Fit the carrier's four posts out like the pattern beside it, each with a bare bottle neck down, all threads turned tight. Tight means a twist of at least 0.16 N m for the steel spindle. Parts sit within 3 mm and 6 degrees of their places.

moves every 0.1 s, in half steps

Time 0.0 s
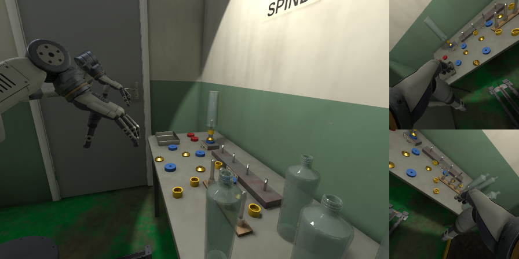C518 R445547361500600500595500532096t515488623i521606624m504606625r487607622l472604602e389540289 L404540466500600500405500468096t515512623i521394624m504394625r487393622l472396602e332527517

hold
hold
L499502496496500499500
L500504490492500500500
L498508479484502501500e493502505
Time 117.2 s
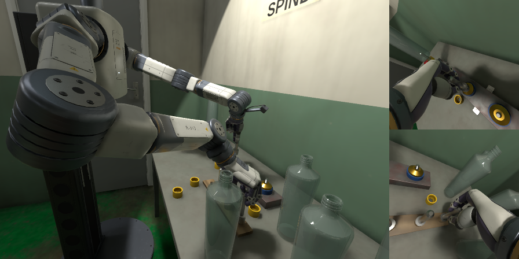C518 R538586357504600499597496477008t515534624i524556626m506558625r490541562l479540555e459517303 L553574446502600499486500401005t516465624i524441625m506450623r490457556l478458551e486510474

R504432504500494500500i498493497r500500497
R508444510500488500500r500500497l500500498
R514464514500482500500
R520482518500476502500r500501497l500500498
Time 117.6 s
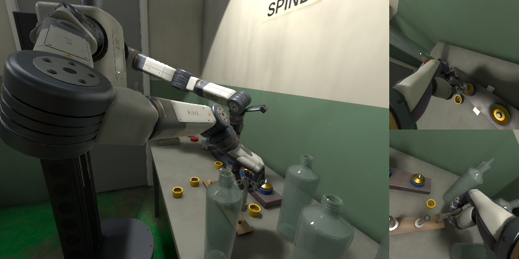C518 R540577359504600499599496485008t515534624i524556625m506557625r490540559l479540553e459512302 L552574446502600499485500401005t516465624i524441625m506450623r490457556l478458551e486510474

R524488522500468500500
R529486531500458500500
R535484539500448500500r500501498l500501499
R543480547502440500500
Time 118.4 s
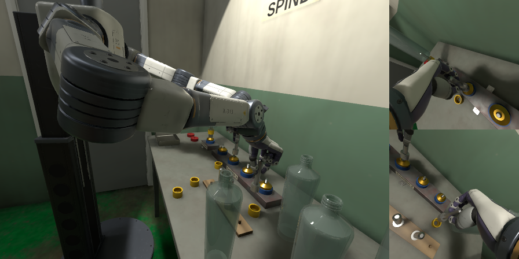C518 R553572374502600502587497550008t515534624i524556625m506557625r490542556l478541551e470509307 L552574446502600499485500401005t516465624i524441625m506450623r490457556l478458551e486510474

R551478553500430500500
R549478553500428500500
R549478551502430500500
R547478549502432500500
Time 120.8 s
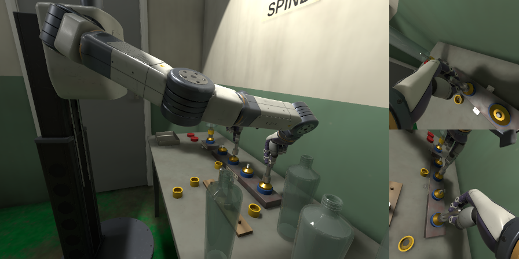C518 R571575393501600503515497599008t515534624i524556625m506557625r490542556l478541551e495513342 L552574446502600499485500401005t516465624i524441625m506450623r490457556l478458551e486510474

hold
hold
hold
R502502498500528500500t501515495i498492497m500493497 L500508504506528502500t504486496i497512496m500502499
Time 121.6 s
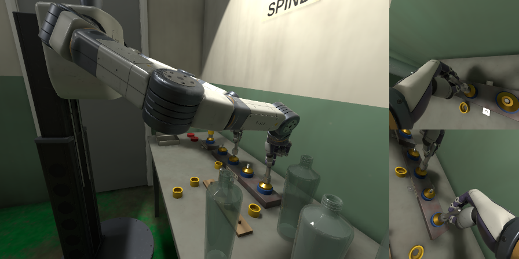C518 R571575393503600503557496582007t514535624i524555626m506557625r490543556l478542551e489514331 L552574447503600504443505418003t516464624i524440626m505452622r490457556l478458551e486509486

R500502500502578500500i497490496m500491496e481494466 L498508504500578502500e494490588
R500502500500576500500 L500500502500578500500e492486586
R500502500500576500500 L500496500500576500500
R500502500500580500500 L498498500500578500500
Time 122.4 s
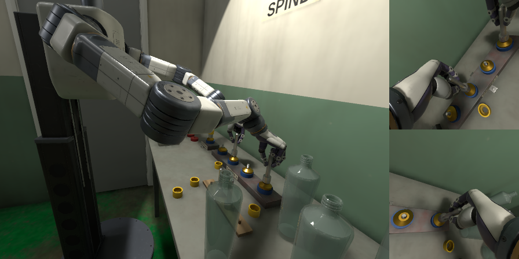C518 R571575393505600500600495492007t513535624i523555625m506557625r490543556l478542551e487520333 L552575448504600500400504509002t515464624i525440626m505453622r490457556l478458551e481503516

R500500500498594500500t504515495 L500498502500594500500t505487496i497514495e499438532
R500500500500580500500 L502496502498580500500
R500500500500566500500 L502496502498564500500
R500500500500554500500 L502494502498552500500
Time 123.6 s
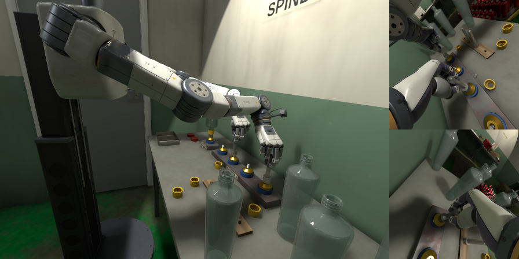C518 R571575393500600495511495401007t514534624i523555625m506557625r490543556l478542551e497520375 L553575448501600495488505599003t516464624i525440626m505453622r490457556l478458551e481511510

R500500502498536500500 L500498498500538498500
hold
R498498500500502500500 L500496502502504500500
hold
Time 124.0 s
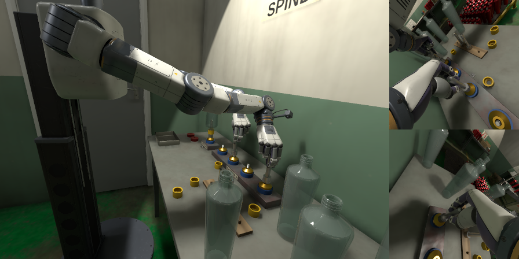C518 R571576393500600495500495400007t514534624i523555625m506557625r490543556l478542551e498516383 L553575448501600495500505600003t516464624i525440626m505453622r490457556l478458551e483511504

hold
R500500502500498500500t504515495m500492496 L498500500500498500500t505487496
R500502502500484500500t502507498i499496498m500496498 L498508500500486500500t502494498i498507498
R498502502500464500500t500499500i500501500m500501500 L498514500500470500500t500501500i500499500
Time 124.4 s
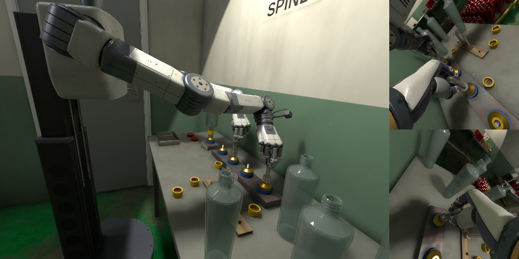C518 R571576393500600495505495400008t514534624i523556626m506557625r490543556l478542551e498516382 L552576448501600495495505600003t516465624i524440626m505453622r490457556l478458551e482511505

R498502500500434500500t500497500i500502500m500502500 L498512500500444500500t500502500i500498500m500497500
R498502498502410500500t499495500i500503500m500504500e478538374 L496506500502426500500t500504500i500496500m500495500
R498498498506404502500t500490500i500512500m500510500r500499502l500499502 L494500500506418502500t500510500i500490500m500485502r500502502l500501502
R498492498510406506500t500492500m500511499r501497504l501498503 L496492496510422506500t500509500i500489499m501480503r500501504l500501503
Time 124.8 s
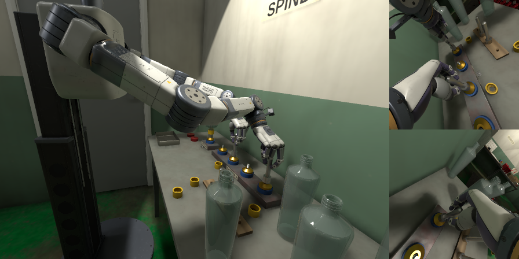C518 R571575393501600497556497417022t514527624i523564626m506565625r490542557l478541552e495523362 L552577448501600499452502588018t515471624i524433626m505443623r490458557l478459552e478510516

R500488498514412510500t501496500i500508500m500507500r500498506l501498506 L498488494512426510500t500506500i499495499m501478503r500503505l501502506e504470516
R502490496514408516500m500502500r500499503l500499504 L502490496514422512500i499500500m501488502r500501506l501500504e502498496
R504492496512402518500r500500502l500500503 L504492498514416514500m500498501r500500504l501500502e504512482
R504492498510394522500m500499500r500500502l500500502 L504490498512408516500i500502500m500504500r500499504l500500502
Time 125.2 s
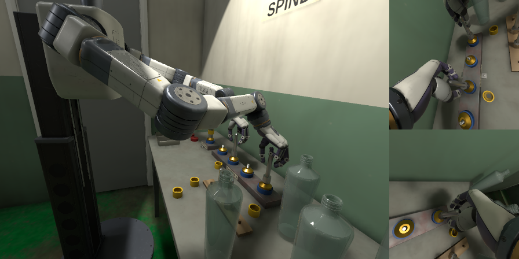C518 R571574393491600502593510465029t515525624i523569626m506569625r490540562l478540557e491521345 L552575448491599506416490553030t515475624i524431626m506428625r490459563l479460556e479508517

R504492500508390522500 L504492498510404520500m500504500r500500502
R506490500504388524500r500500502 L506492500508402522500r500500502
R506492502500386524500r500500502l501500501e522458504 L506494502504404524500l500500502
R506492504494386522500r500500502e532456527 L506494504500404524500r500500501
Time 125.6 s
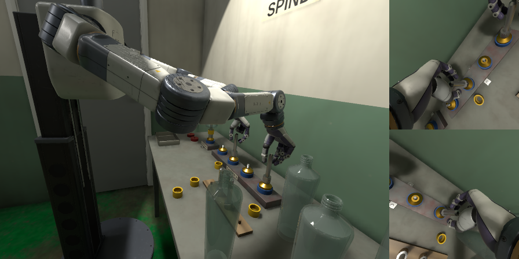C518 R571572393476597491590525535029t515525624i523569626m506568625r490540564l479540559e492516340 L552573448475597499403475494028t515475624i524432625m506431625r490459565l478460558e483508508

R504492506490384520500r500500502 L504494504496402524500
R500494508484382518500l500499501 L502496506492400524500l501501501e513498450
R498494508480380516500 L500496506488400522500
R496494508480378510500 L500496508488398518500e507494472
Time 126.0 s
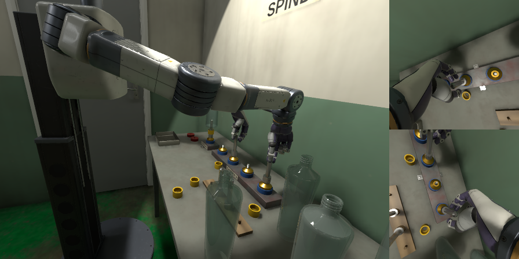C518 R571571393483592464540540583029t515525624i523569626m506568625r490540566l479539560e499509351 L553572448470592474430460440028t515475624i524432625m506431625r490459566l479461560e485508499

R494496506488374506500 L496498506490396510500e506500478
R492498500494374502500 L494498504496396504500
R492500496500376500500 L492500500500398502500
R492500496500376500500 L494500500500398500500
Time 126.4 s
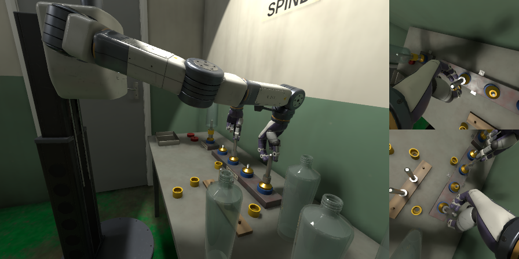C518 R571571393516590459468543584029t515525624i523569626m506568625r490540566l478539560e502507360 L552572448491590457483456412028t515475624i524432625m506432625r490459566l479461560e485508496

R492502496500376500500 L494500500500396500500e500508480
R494500496500376500500 L494500500500396500500
R496500494500376500500 L494500500500394500500
R498500492500386500500e502488496 L494500498500404500500
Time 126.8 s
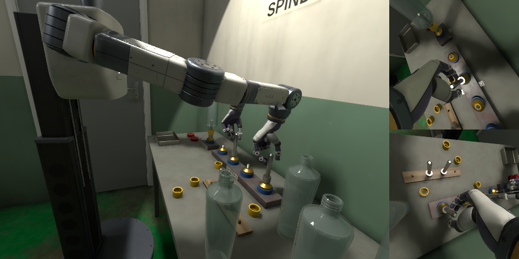C518 R571571393540590483417544536029t515525624i523569626m506568625r490540566l478539560e502506361 L552572448520590461542456421028t515475624i524432625m506431625r490459566l479461560e485510492

R498500494500414500500e504486494 L496500498500428500500
R500500496500440500500 L498500496500450500500e496514480
R500500498500452502500 L500498496500460500500e485542466
R500500498500456502500 L500498496500464500500e473566444
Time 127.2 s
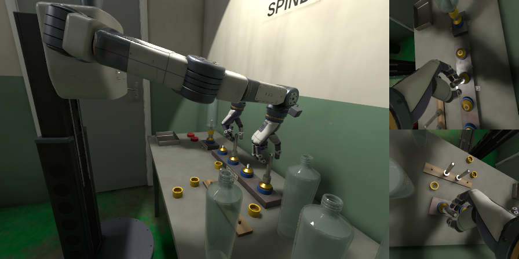C518 R571571393543590500410543499029t515525624i523569626m506568625r490540566l478539560e503504360 L553571447532590470567456440028t515475624i524432625m506432625r490459566l479461560e484514487

R500500496500456500500 L498500498500464500500e465568427
R500500496500454500500 L498502500500460500500e466556415
R500500496500448500500 L498502498502454498500e466538403
R500500496500456500500 L498504500502462500500e473522418
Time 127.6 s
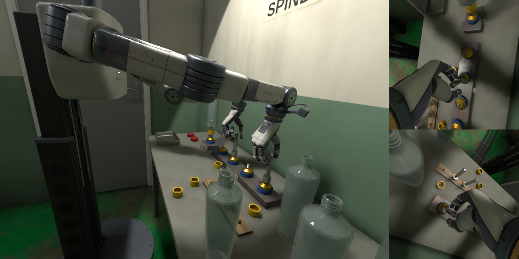C518 R571571393541590514414543472029t515525624i523569626m506568625r490540566l478539560e503504359 L552572448539590479580456459028t515475624i524432625m506432625r490459566l479461560e478525472

L498502500502478500500
hold
hold
hold
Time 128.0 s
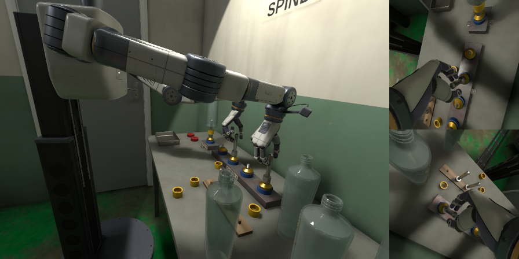C518 R571571393540590516416543466029t515525624i523569626m506568625r490540566l478539560e503504358 L552572448540590482583457464028t515475624i524432625m506432625r490459566l479461560e477526466

R500500502500500500500
hold
hold
hold
Rt500504500i500494500m500495500 Lt500495500i500504500m500505500
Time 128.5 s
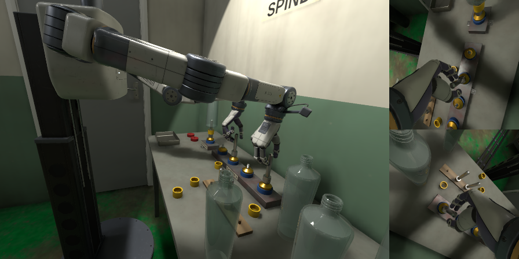C518 R571571393540590516416543466028t515525624i523569626m506568625r490540566l478539560e503504358 L552572448540590482582456464028t515475624i524432625m506432625r490459566l479461560e477526466

hold
Rt500504500i500494500m500495500 Li500504500m500505500
Rt500504500i500494500m500495500 Lt500496500i500504500m500505500
Ri500494500m500495500 Lt500496500i500504500m500501500
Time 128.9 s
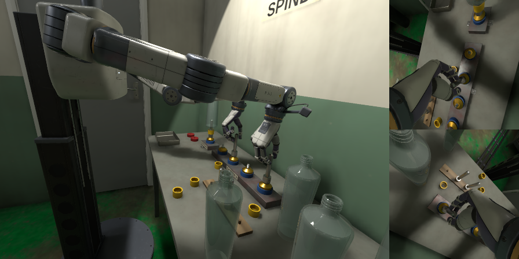C518 R571571393540590516416543466017t515530624i524562626m506562626r490540566l478539560e503504358 L552572448540590482582456464018t515469624i524437625m506436626r490459566l479461560e477526466

Rt500503500i500498499m500495500 Li500504500m500500499
R502500500t500504500i500500499m500500499 Lt500496500i500505500
Rt500504499i499495498m500497498 Lt499501500i500505500
Rt501510497i499491498m500494497r500500498l501501498 Lt500497499i499501500m500503500
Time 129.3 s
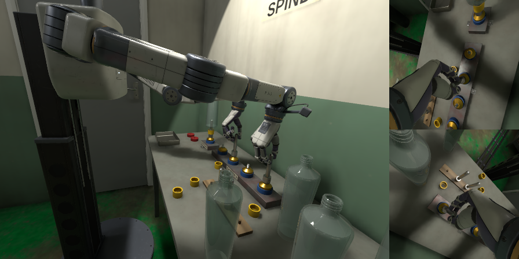C518 R571571393540590516416543466014t515532624i524561625m506562625r490540566l479539560e503504358 L552572448540590482582456464014t515468625i524441626m506436625r490459566l479461560e477526467

Rt501510497i499490498m500492497r500500497 Lt501491497i499503498m500505499r500500498l500499498
Rt501510497l501501497 Lt501485495i499505497m500508497r500500497l501500497
Rt501512496i498491497m500491496r500500497l501500497 Lt501489497i499504498m500506498
R502500500500508500500t501514495m499490496r500500497 L502500498500508500500m500507498r500500497l501500497
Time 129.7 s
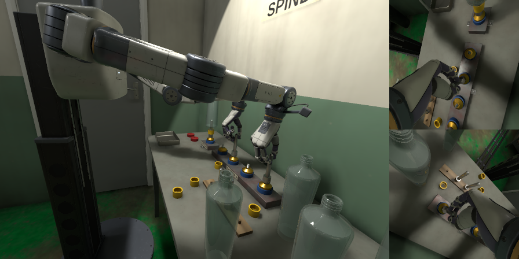C518 R570571393540590516416543466012t515533624i524559626m506561625r490540562l479540556e503504358 L552572448539590482583457464012t515466624i524442624m506436625r490460563l479461557e477526466

R502500502500536498500t502515495i498491497r500500497l500500498 L504500500500536498500r500500497e504502526
R502500504500570498500r500500497l500500498 L504500502500572498500t500489497m500508497l500500498e509502556
R502500508500604498500l500500498 L508500504500606498500t499488496i499505498r500500497l500500498e516492586
R502500508500624498500r500501497l500501498 L510500504500624500500t499487495i499507498m500510496l500500498e522474596
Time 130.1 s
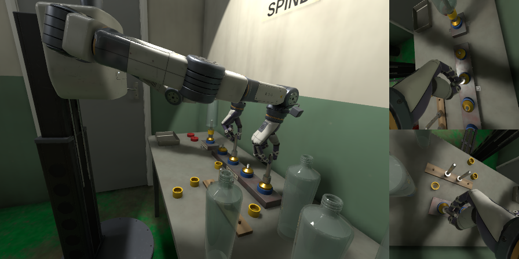C518 R571571393543590496410543508011t515533624i525558626m505561625r490540559l479540554e503504360 L552572448527590466556457429012t517465624i524441625m506436626r490460560l479461554e478525475

R504500508500636498500 L510500504498634500500t499486495r500499497l500499498e526458600
R506500508500636498500 L510502502498636500500l500499498e521460582
R508500506500636500500r499501498l500501498 L510500502498638500500t499487495e511472560
R510498504500636498500 L510500500498636500500i499505498r499499498l500499499e505482542
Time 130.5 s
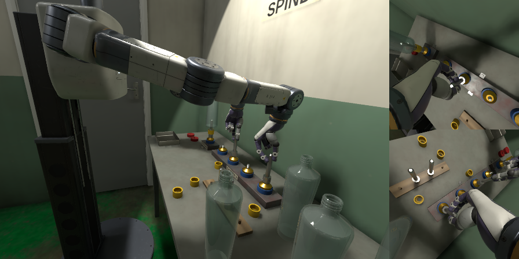C518 R571571393524590464449543575011t515533624i525558626m505561625r490541557l478541552e503506362 L553572448490590458482457412011t517466624i524442625m506437625r490459558l479460552e482518489

R510498502500636498500e496502476 L508500498498636500500e503486534
R510498500498636498500r500502499e495502470 L508500496498636498500e503484528
R510498498498636500500e493502470 L506498494498636498500e504486522
R508500496498636500500i497490496e493504468 L504498494498636498500t498485495i499504499r500499499l500499499
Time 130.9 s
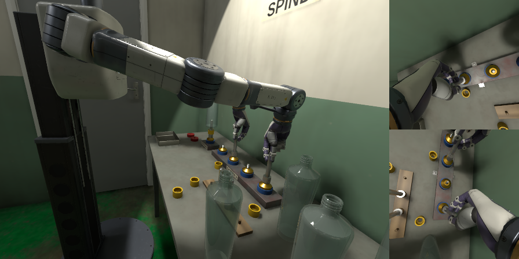C518 R571571393487590459525543587011t515533624i525558626m505561625r490543556l478541551e502506358 L553572447461590480421456457011t517466624i524442624m506437625r490458556l478459552e483515494

R508500494498636500500 L502498494498636500500
R506498494498636500500 L502498494500636500500
R504498492498636500500 L500498494500636500500
R502498492498638500500 L498498494498636500500
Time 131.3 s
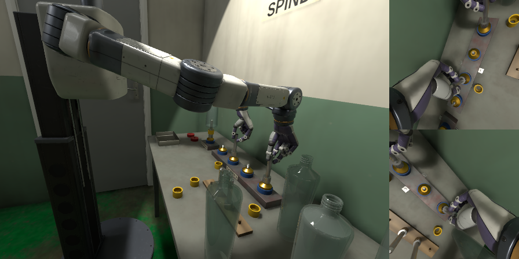C518 R571571393460590483582543537011t515533624i524558625m505561625r490543556l478541551e500507352 L552572447460590518417456533011t517466624i524442625m506437625r490457556l478458551e484513494

R502498492498636500500 L498498496498636500500
R500498492500636500500e496502488 L496498498498636502500
R498498492500636502500e496500494 L496498498500636500500
R496498492500636502500e500502502 L494498500500636500500t496485495
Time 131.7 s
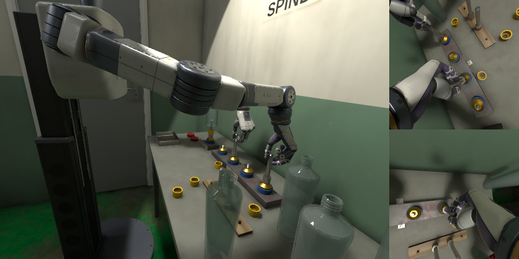C518 R571571393460590515585543469011t515533624i524558625m505561625r490543556l478541551e499509349 L552572447483590540463456582011t517466624i524442625m506437625r490457556l478458551e485511491

R494498494500636502500e502508512 L494498502500636500500
R494498496500636502500 L494498504500636502500e510476474
R492498498500636502500 L496498504502636502500e510464478
R492498500502636502500 L496498504502636500500e512464484
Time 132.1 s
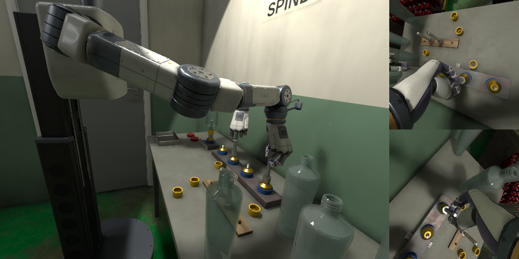C518 R571571393486590540531543415011t515533624i524558625m505561625r490543556l478541551e499511351 L552572447520590538540457581011t517465624i524441625m506436625r490457556l478458551e487508488

R492498502502638500500 L498498506502636500500
R492498504502636500500 L498498508502636500500
R492498504502636500500 L500500508502636500500t495487495m500511495
R496496508502626500500 L500500508502628500500e504488504
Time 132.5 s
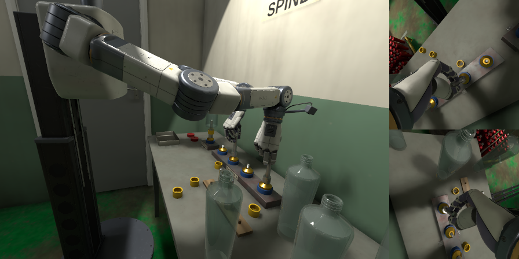C518 R571571393526590534446543428011t515533624i524558625m505561625r490543556l478541551e499514357 L552572448543590504589457512011t516465624i524441625m506436625r490457556l478458551e488505487

R498494508502596500500e495530548 L502498504502596500500
R502494506502560498500e485548558 L502498502502560500500
R502496502502538498500e479554566 L502498500502536498500
R500498502500530498500e481540562 L500498500502530498500
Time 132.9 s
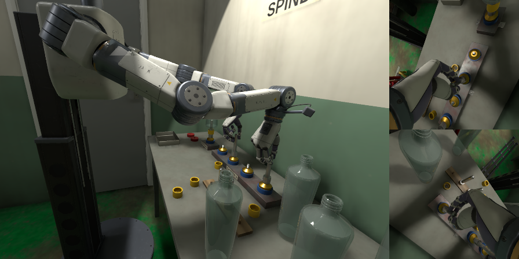C518 R571571393537590522422543455011t515534624i524559626m505561626r490543556l478541551e497521367 L552572448541590487587457476011t515465624i524442625m507435625r490457556l478458551e488503488

R500498500500518498500t502513496i497488496m501490496
L500498498500508498500
L500498498t498486495i499503499
hold
Rt502513496i498489496m500492497 Lt499487496
